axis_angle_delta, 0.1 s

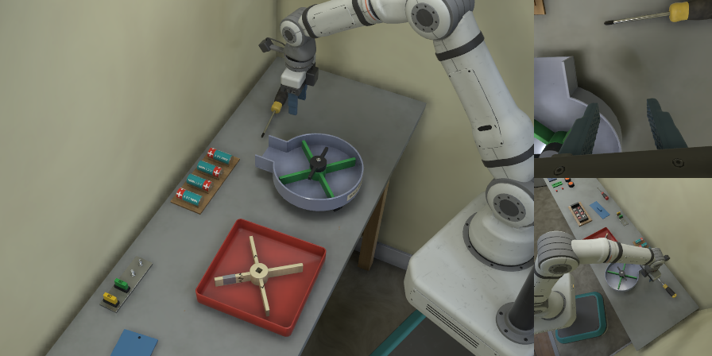R 631 44 143, 0 -1 -100, 39 -92 1, 48. Base. Camera -209 954 1268, 48 -46 -75, -69 -72 0

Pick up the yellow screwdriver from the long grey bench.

position: 3.8 -1.9 0.0; rotation: 0.00 0.00 -1.00 23.5
base: 0.0 0.0 0.0
